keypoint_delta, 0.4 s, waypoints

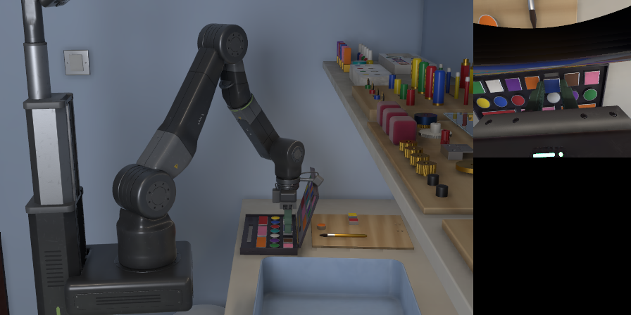R 138 686 1821, 0 100 0, -7 0 -100, 27. Base. Camera 731, 0 25 97, 100 2 0

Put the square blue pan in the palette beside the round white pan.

R500509500498500474502500527 B500500500
